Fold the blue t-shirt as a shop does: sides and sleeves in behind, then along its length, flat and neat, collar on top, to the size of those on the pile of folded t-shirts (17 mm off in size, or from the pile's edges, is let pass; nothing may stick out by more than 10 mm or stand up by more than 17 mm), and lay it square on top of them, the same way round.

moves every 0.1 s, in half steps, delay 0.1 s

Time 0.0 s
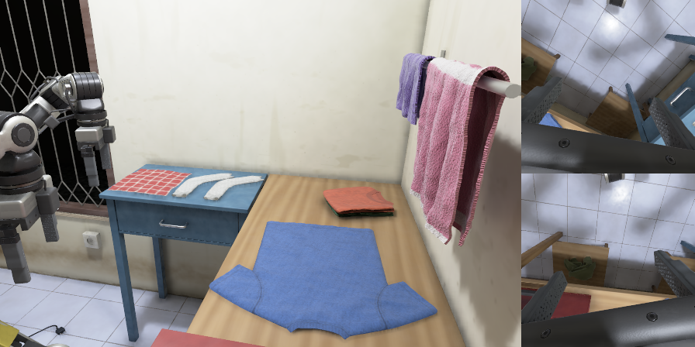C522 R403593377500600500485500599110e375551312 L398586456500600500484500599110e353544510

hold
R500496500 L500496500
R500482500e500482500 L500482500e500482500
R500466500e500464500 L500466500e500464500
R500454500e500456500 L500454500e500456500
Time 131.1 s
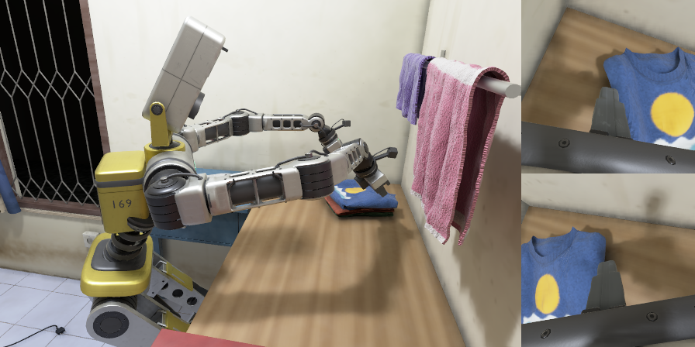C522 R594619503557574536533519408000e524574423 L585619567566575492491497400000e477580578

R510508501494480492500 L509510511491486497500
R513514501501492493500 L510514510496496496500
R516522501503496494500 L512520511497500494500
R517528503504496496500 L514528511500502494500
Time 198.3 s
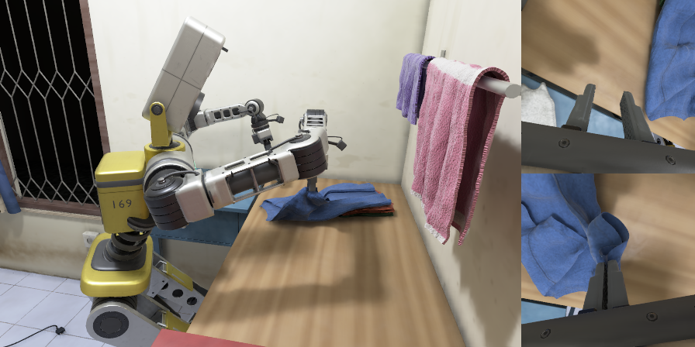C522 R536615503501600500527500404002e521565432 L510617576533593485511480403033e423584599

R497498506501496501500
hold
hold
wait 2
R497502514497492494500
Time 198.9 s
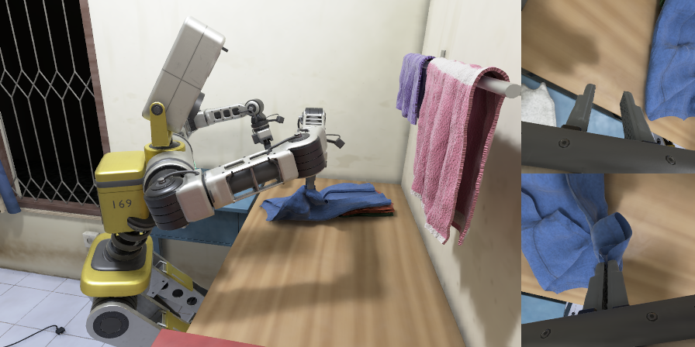C522 R536614504500600501531501405002e520565434 L510617576533593485511480403033e423584599

R495502528496484490500
R494502535496480490500
R495504534496480490500
R495506534497480489500
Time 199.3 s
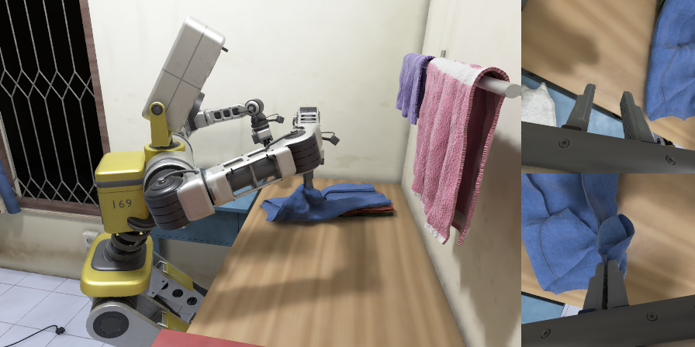C522 R535615509505600498540496408002e518564440 L509617576533593485511480403033e423584599

R495506534497480489500
R494508533496478490500
R495508531497480489500
R495512531498482490500
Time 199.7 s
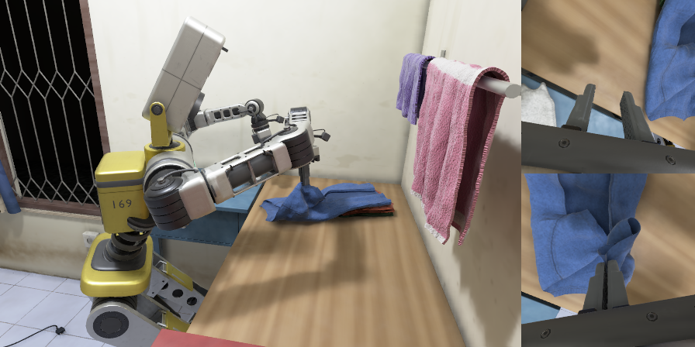C522 R534616517514599497553490416002e515564448 L510617576533593485511481403033e423584599

R498514531500484489500
R496518533498484487500
R495522531498484487500
R496524530500484489500
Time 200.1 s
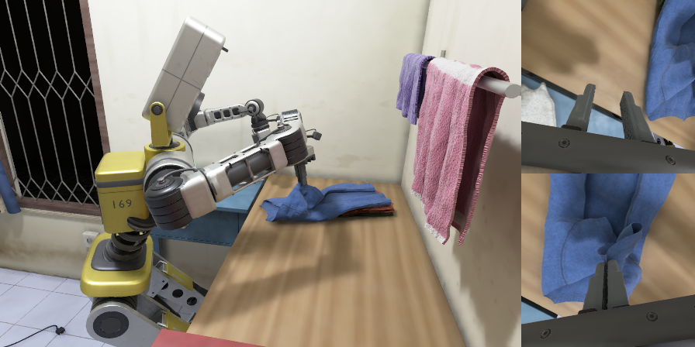C522 R533619524523597498563484424002e512565454 L510617576533593485511481403033e423584599

R498526528498484490500
R498526526498486490500
R498526523500486489500
R498524520500486489500
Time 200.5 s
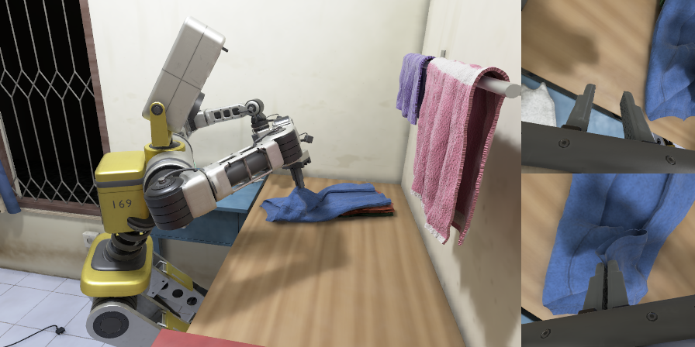C522 R532625530531595499569477432002e510568459 L510617576533593485511480403033e423584599

R498522520500488492500
R496522518500492494500
R497524517500492494500
R497524514498490493500
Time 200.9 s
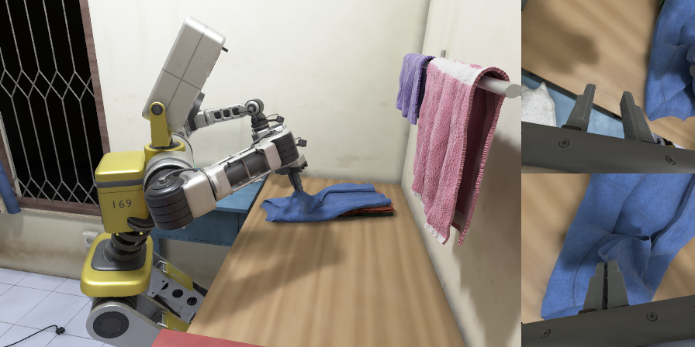C522 R532630534537593502573472438002e508570462 L510617576533593485511480403033e423584599

R499522513498492493500
R499522513500492494500
R499522510500492494500
R499512504501494496500
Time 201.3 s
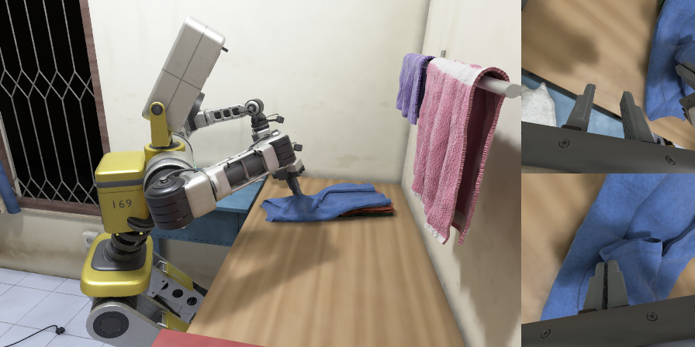C522 R531635538541591504576468443002e507573464 L510617576533593485511480403033e423584599

hold
hold
R500500500
R500502500
R499506501
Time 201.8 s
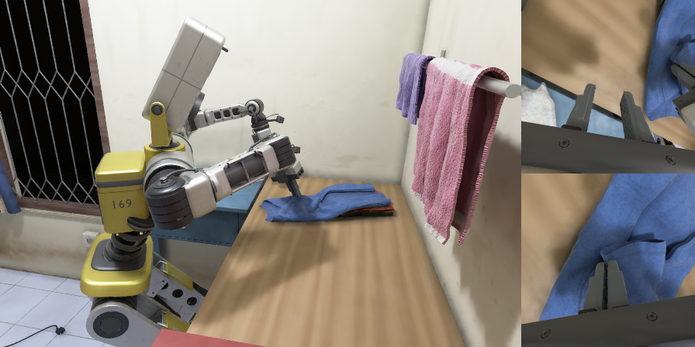C522 R531637538543590506577467445002e507573464 L510617576533593485511480403033e423584599

R499512501
R497512503
R496510504500500500510
R494506506500500500508e499516507
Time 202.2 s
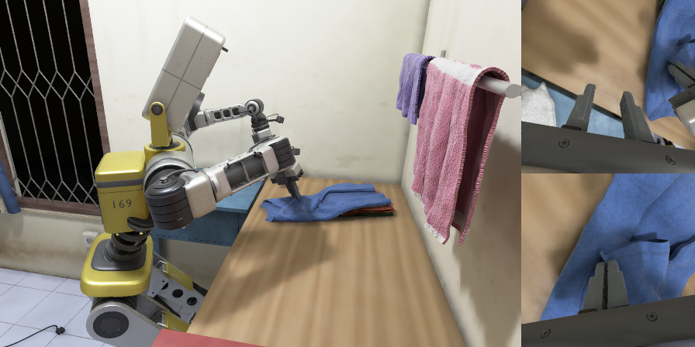C522 R531639539543590506576467445002e507575465 L510617576533593485511480403033e423584599

R493504507500500500515e501528504
R492504509e503540503
R490502507500500500510e503550503 L500500500
R490502504e501558501 Le500500500
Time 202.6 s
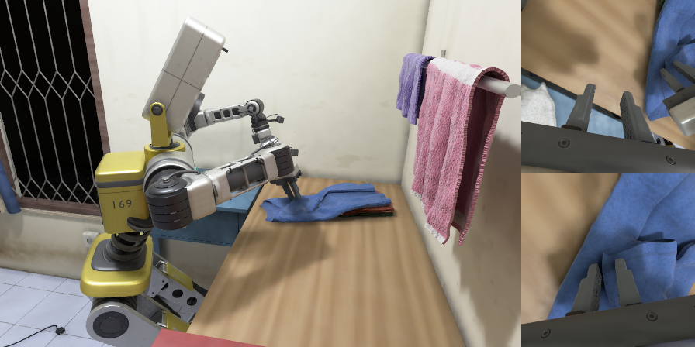C522 R529640540543590506576467444019e507580466 L510617576533593485511480403033e423584599

R494500503e499554501
R499492499500502503500e499528501
R497486497500504506503
R497476497500506506500
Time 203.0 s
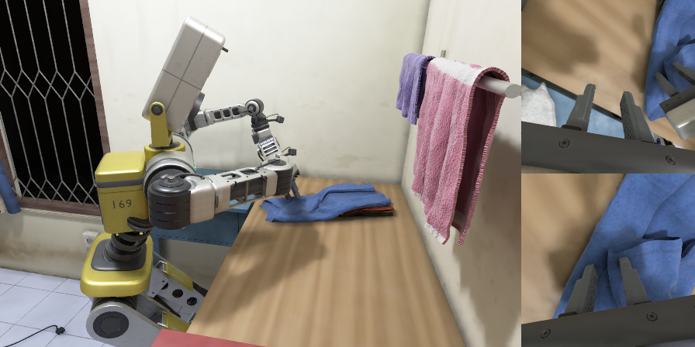C522 R528639541542591505577468444029e507590466 L510617576533593485511480403033e423584599

R496468499500506506500e500468500
R493468499500504506500e500460500 Le500500500
R494470497502504507500e501464499
R493476496504514510500e501476496
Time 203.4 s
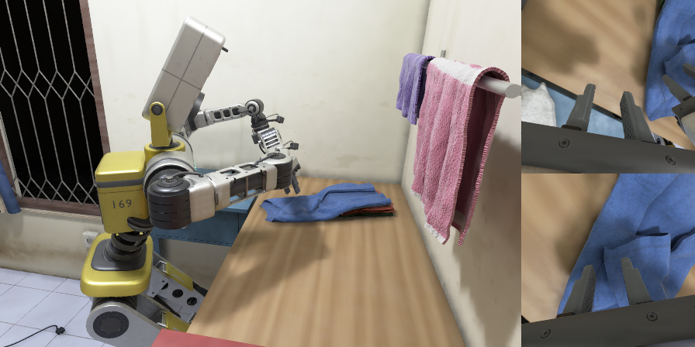C522 R527633540538592504576472441032e507585466 L509617576533593485511480403033e423584599

R494480492507526510503
R496482487509532508500
R495482482510534510500
R495482476509532511500
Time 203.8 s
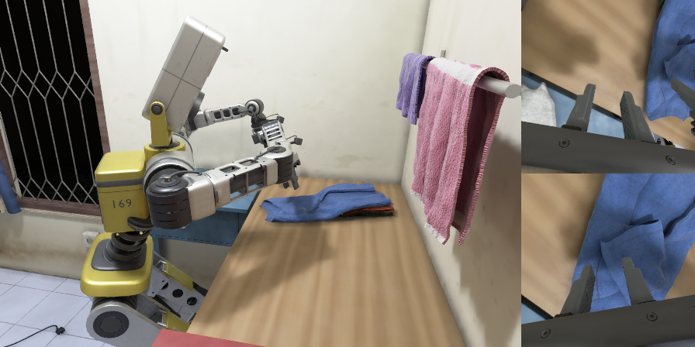C522 R525628538532595503566480428035e508581465 L509617576533593485511480403033e423584599

R495482473509532511500
R494484472509532511500
R494486469509532511500 L499500499500498500500
R495488468507532510500 L500500489497488503500
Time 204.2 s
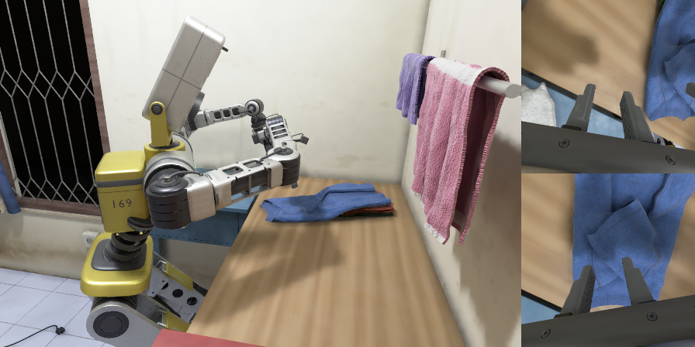C522 R524624533525597503547491412035e512580460 L509617576533593485511480403033e423584599

R495488468507532510500 L498500479496476507503
R494488466509532511500e520496461 L497500475495472511500
R494490466509530511500e520488459 L495502473493472510500
R495492470509530511500 L497502475493470510500
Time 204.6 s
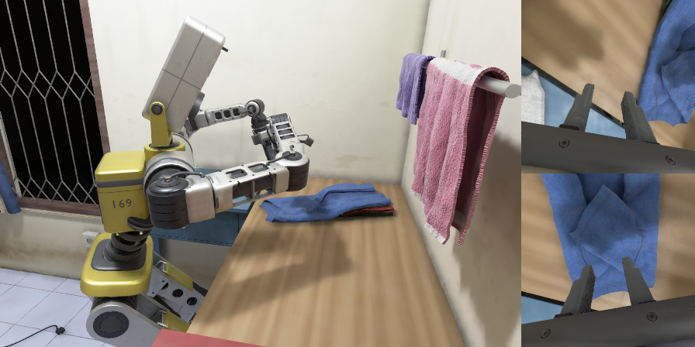C522 R523622525518598504525500403035e516581452 L509618572530594487526479406036e426584599

R494494472509532511500 L497502475495470511500
R494496475509532511500 L497504475495472511500
R493496479507532510500 L497504475493472510500
R493498482504532507500 L495504476493470510500
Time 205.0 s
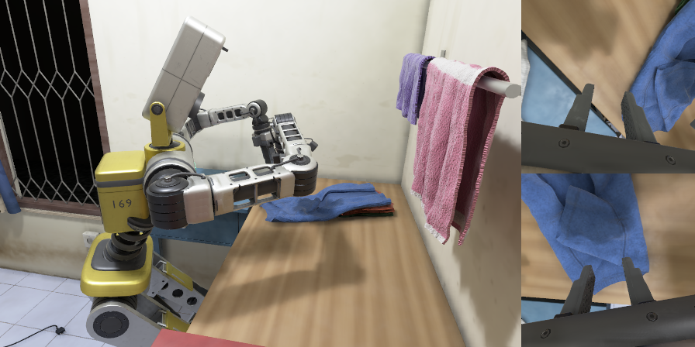C522 R522620519511599508500508400035e520581444 L508618567525596489548477415036e430584599

R491502483503532506500 L497504475495470511500
R491504483502534507500 L497504475495472511500
R491504483502534507500 L495504476495472509500
R493502485500532506500 L495504476495470509500
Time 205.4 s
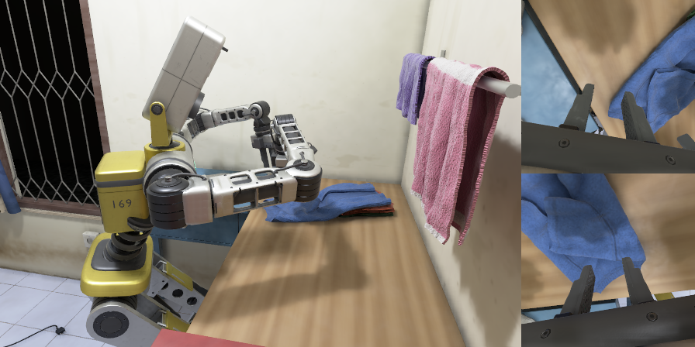C522 R520620515508599508475510404035e521582441 L507619561520597489567479429036e434584599

R491504486500532506500 L495506476495470511500
R491506486502532507500 L495508476496470510500
R491508486503532506500 L495508476497470509500e518494495
R491508486501534504500 L495508476497470509500e518492495
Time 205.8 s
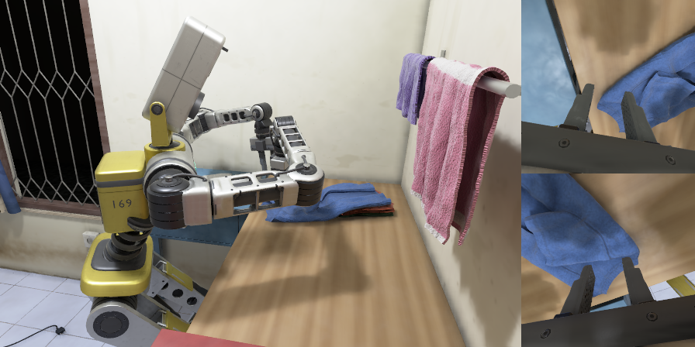C522 R518621512505600508451509413035e522584438 L506620556515598490583482448036e438584598

R491510486500534506500 L495510476497470509500
R490510487500532506500 L495514476499470510500
R491512489502532507500 L495516479499470510500
R491514489502532507500 L495516479497470509500
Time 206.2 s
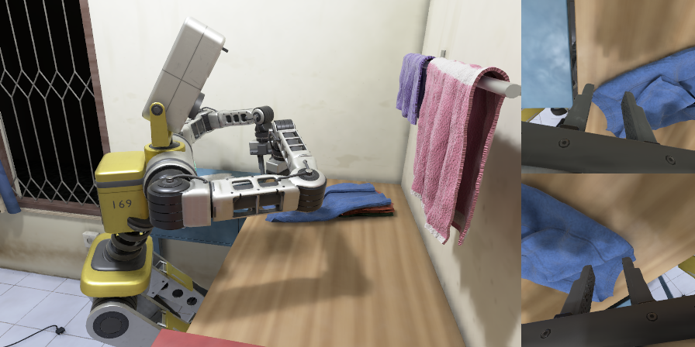C522 R516623509503600507430508429035e523586435 L505623550510599491594487469036e443583597

R490514490500532506500 L494516477497470509500
R490516490500534506500 L495518476499472510500
R491516492503532506500 L495518479500472508500
R493514493501526504500 L497516483499476507500
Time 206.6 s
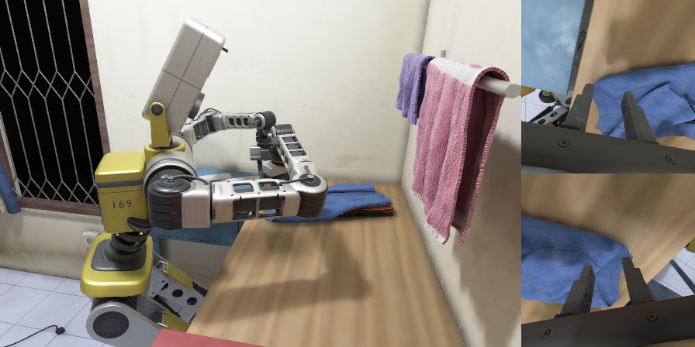C522 R514626507501600508414505449035e523589433 L504626545505600492599494491036e447583596

R491512497500518503500e497528503 L497512486497480506500
R490510502501514501500e479598527 L497510489499484504500
R494510497500514503500e463632539 L498508490500488503500
R501508493500512503500e471582525 L500504494500492503500
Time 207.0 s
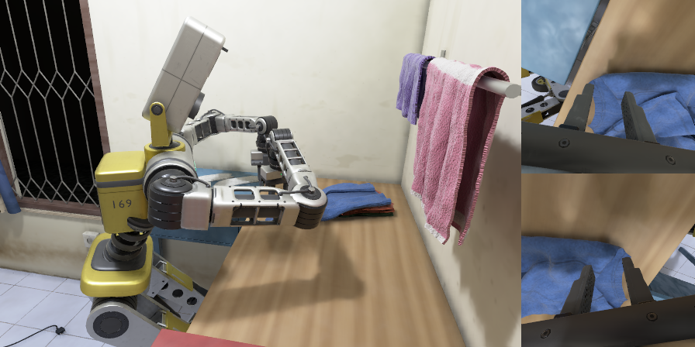C522 R512629506500600509407503463035e522600434 L503629542502600492600499507036e450584595

L499502499
hold
L500500500
R497504500499498499500 L499504499500502497500
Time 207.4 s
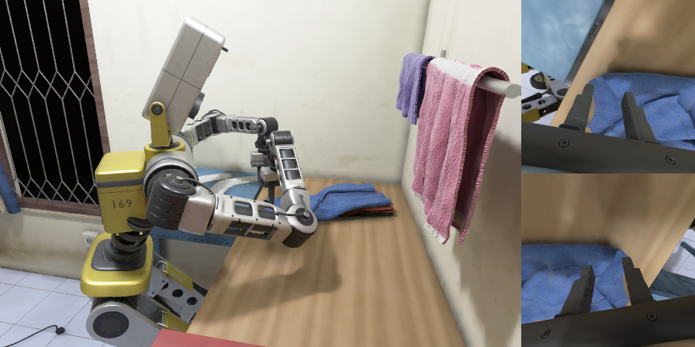C522 R512630505499600509405502468035e518610437 L503630542501600492599500511036e450584595

R492516503499494496500e504492496 L496516499501504496500
R489526503500490494503e508484489 L494528497503506494503
R490530502500490494500e510482487 L494530497503506494500
R490528502498490493500e507488490 L494526497503506494500
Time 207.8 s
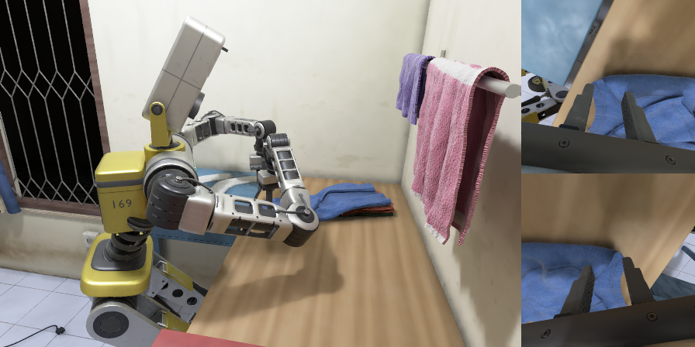C522 R510633506501600509407504464038e519608436 L502634541504600493600497508039e449585595

R493524502498490493500e503496494 L496524499503506494500
R497524500500490494500 L497524497503506494500
R500524500 L499522499
R500520500 L500520500
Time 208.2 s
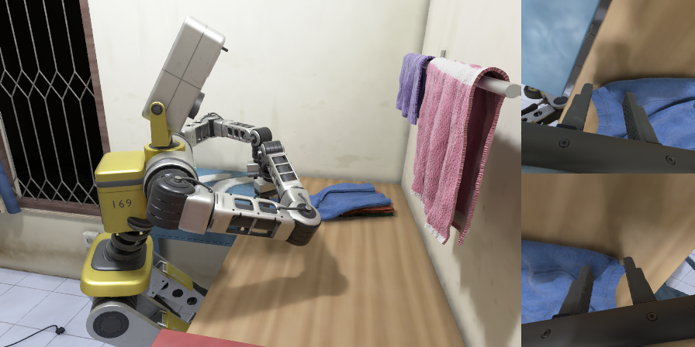C522 R509639506506599508410509457038e520607434 L502639541508600495600492503039e448587596

R500518500 L500518500
R500518500 L499518501
R499516501 L500516500
R499512501 L500512500
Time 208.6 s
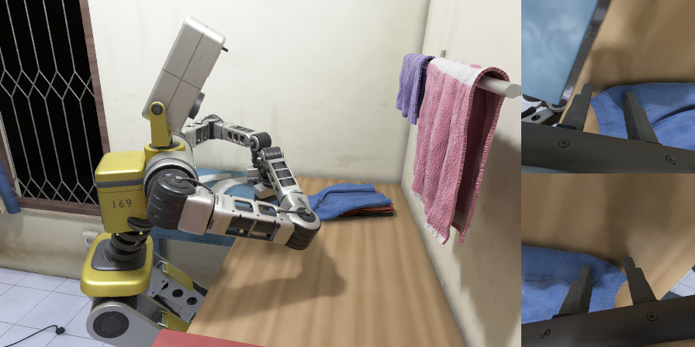C522 R509643506506599508410509456038e519609433 L501643541508600495600492503039e448589596

R500506500 L500506500
R503502500500500500495 L501502501500500500495
R504500501 L504500501
R506500503500500500488 L506500500500500500493
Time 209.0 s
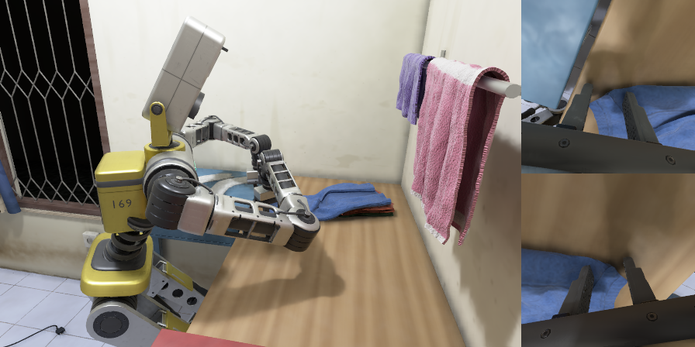C522 R509645506506599508410509456038e519610433 L502645541508600495600492503034e448589596

R507500504 L508500500
R507502504500500500493 L508502500500500500493
R507502504 L508502500
R507500504500500500493 L508500500500500500493
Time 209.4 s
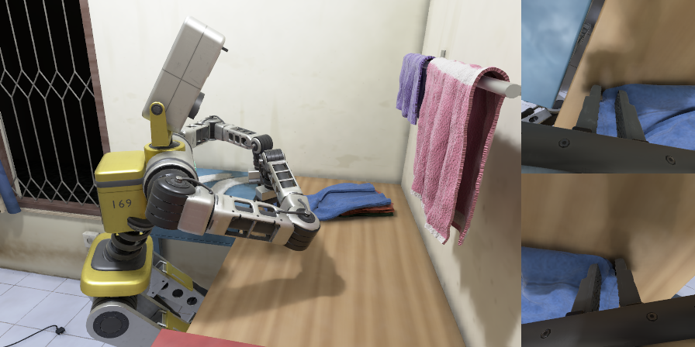C522 R510645507506599508410509456019e519610434 L503645541508600495600492503020e449590595

R507502504 L508500500
R506502503500500500496 L507502501500500500496
R506502503 L507502501
R509502503500500500495 L508502500500500500495
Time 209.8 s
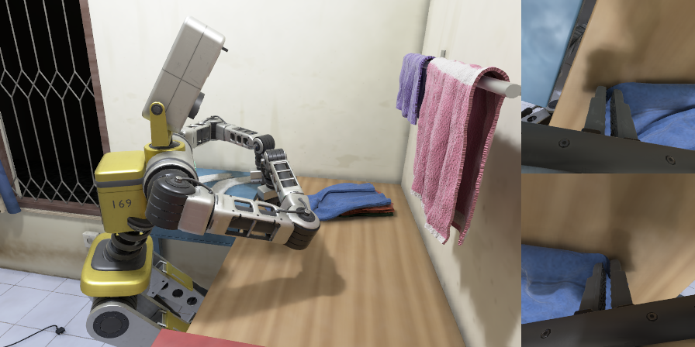C522 R512645507506599508411509456007e519609434 L505645541508600495600492503008e450590595

R509502503 L508502500
R506502503 L506502500
hold
R503502500
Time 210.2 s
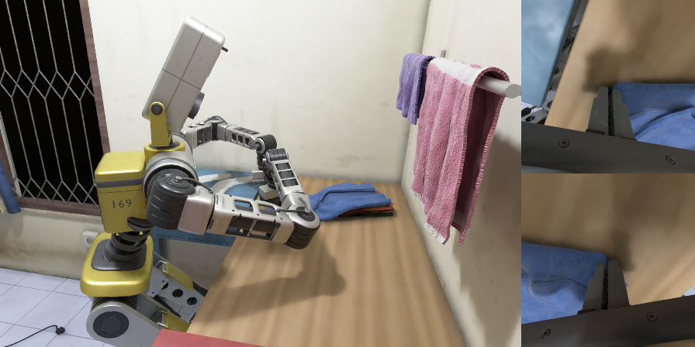C522 R513645508506599509411509456003e519609434 L506645541508600495600492503003e451590595

hold
hold
R503492500 L503492500
R506482500501500499500 L504480501
R506474500 L507474501500500497500
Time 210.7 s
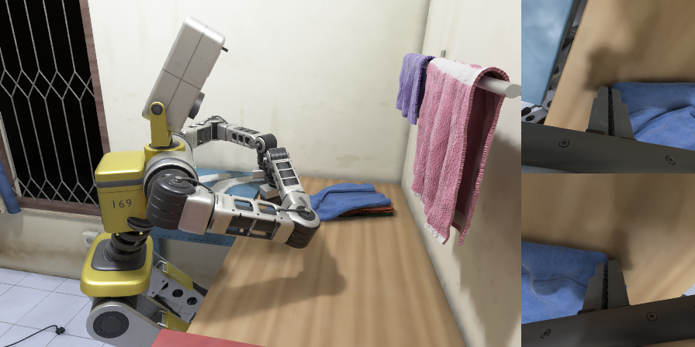C522 R514644508506599509410509456003e519609434 L507644541508600495600492503003e451590595

R508472500501500499500 L510472501
R510470501503500497500 L510472501
R511470503 L511470503500500497500e507482498
R514468503500500497500 L514470503
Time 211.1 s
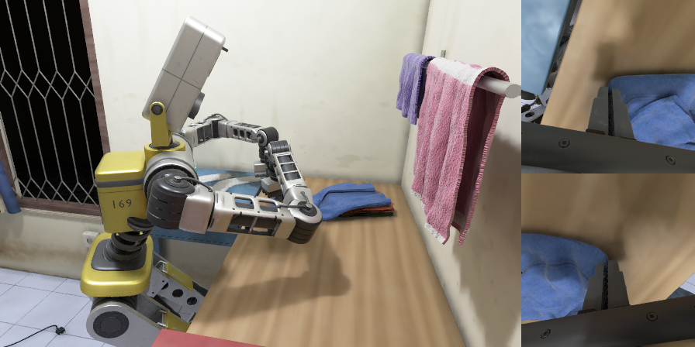C522 R516637508508599510411512457003e520606435 L509638541510599495599490503003e452588594

R514468503500500497500e507468501 L514468503500500497500
R516468501503502497500e510458496 L517466503500500497500
R518466501504502496500e508464494 L518464504501498496500
R524462504504502493500 L524462504500498494500
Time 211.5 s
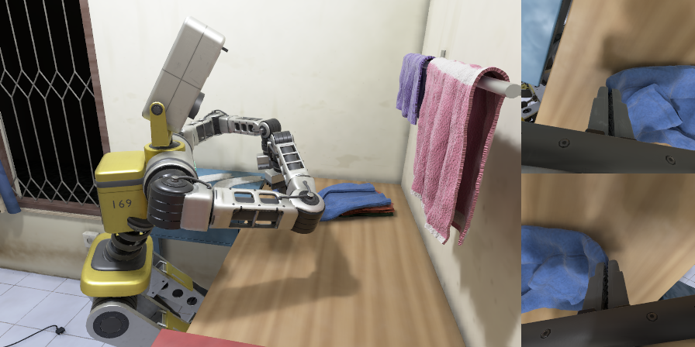C522 R519630509510599511411514457003e522599435 L512630542512599495599488503003e453584594

R526460505504504493500 L527460504
R528460505504504493500 L528460505499500496500
R531460505504502493500 L531460505500500494500
R531458505503502494500 L533460506500498494500
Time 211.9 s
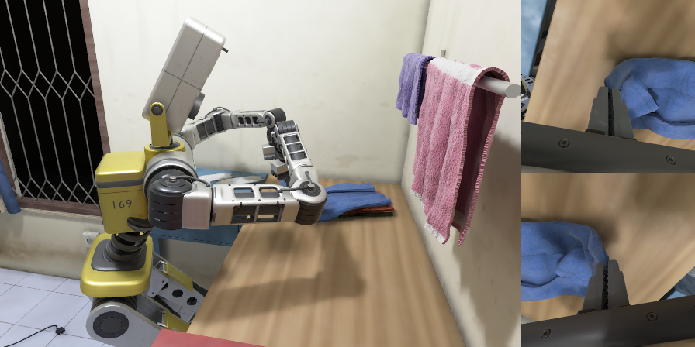C522 R525621510516598514411520460003e523593434 L518621543516599494599484504003e456581592

R531460505503504494500 L534460505500498494500
R533462504507504493500 L534462505500498494500
R534460505508504491500 L534462505501498493500
R537460505508504491500 L537462505501498493500
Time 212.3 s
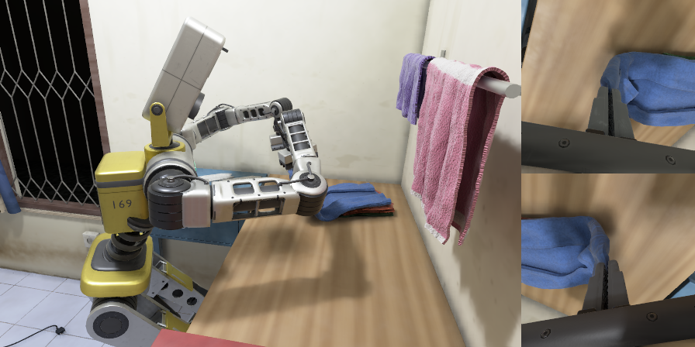C522 R532612511520596517411526463003e523588435 L526613544520598495598481505003e460578590

R535462506508504491500 L538462506501498493500
R538464506508504491500 L538462506501498493500
R538464506507504490500 L537464505501498493500
R538468506507504490500 L538468506501498493500
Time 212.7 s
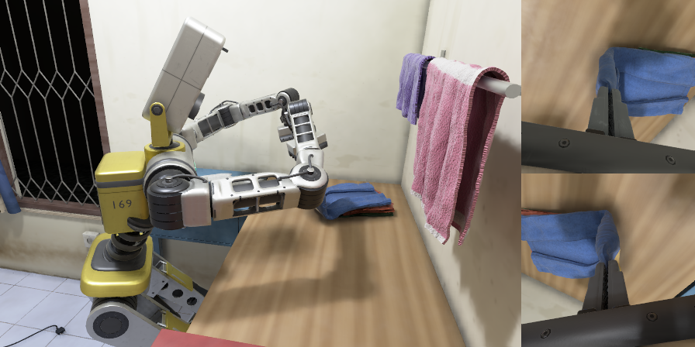C522 R540604512527594522411533468003e523583434 L534604545525597496597476507003e464575587

R537470505508504491500 L538472506501498493500
R537474505507504493500 L538474506500498492500
R537476505507504493500 L537476505498496490500
R535480506507504490500 L535480506500496492500
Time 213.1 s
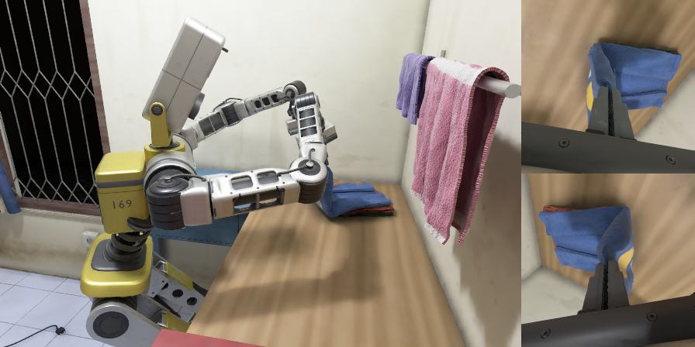C522 R549598513533591526413540472003e523579434 L543598547530595496595470508003e468572584

R535482506507504490500 L535482506500496492500
R535482506507504493500 L537484505500498492500
R534482508507504493500 L535484506500498492500
R534486508508504491500e500502506 L535486506500498492500
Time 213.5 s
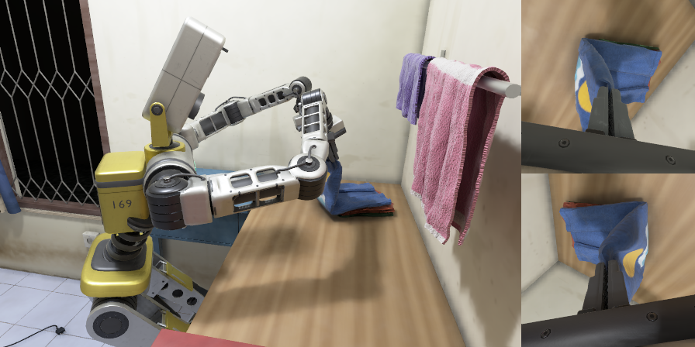C522 R557593515539587530415547477003e523577434 L551594548536593497593465510003e472571581

R533490506508502491500e501506504 L533488506500498492500
R520496502e500506500 L520494502500498494500
R507498498 L507500501e499496499
hold
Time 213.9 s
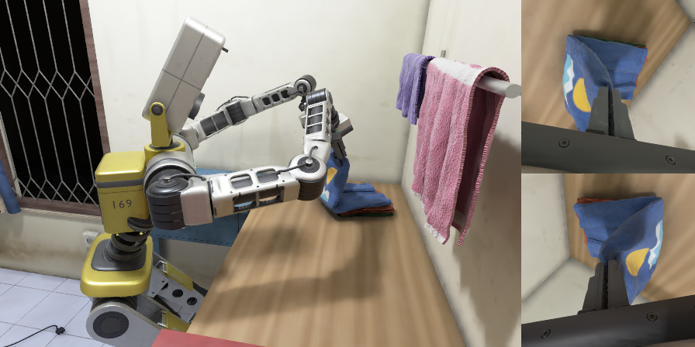C522 R562592516544584533416551480003e523578435 L556592549540592497591461512003e474570579

hold
hold
hold
hold
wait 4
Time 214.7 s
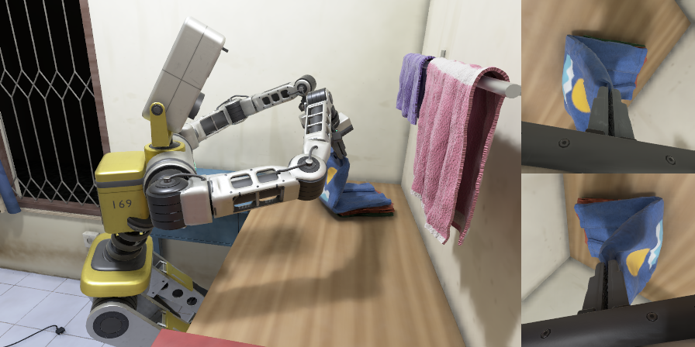C522 R562592516544584533416551480003e523578435 L556592549540592497591461512003e474569579

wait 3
R516500504501502496500 L516500501499498496500
R531500505505502491500 L531500505498498493500
R537500505508502491500 L538500506500498492500
R537500505507502493500 L538498504501496490500
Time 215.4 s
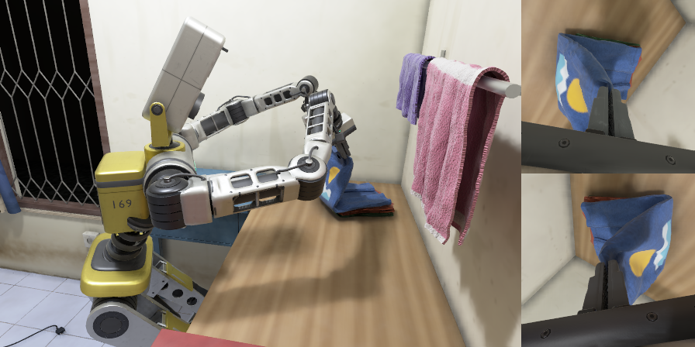C522 R566592516547581534418555482003e523578435 L561592550543590497590458513003e475569578

R535500506507502493500 L537498505501496490500
R535500506507502490500 L535500506498498490500
R537500505507502490500 L535500506498498490500
R534500505507502493500 L534500505501496490500
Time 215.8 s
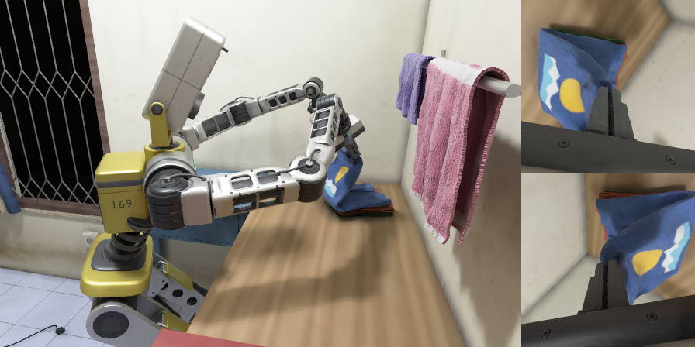C522 R574592518552576538422561486003e523579435 L569592551549587498586452515003e478570575

R534504505507502493500 L534504505500496492500
R535508506506500494500 L535508506500498492500
R535514506506500494500 L537514505501498493500
R535518506506502494500 L535520506501498493500
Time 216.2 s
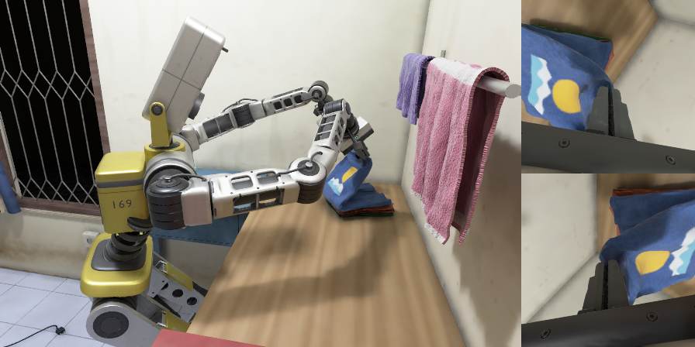C522 R582593519556572541424564490003e523580436 L576593552554584499583446517003e481571572

R534524508506502494500 L534526505500498492500
R531528508506500494500 L533530506498498493500
R531530505506500494500 L531528505498498493500
R530530504504502496500 L530528504501498493500
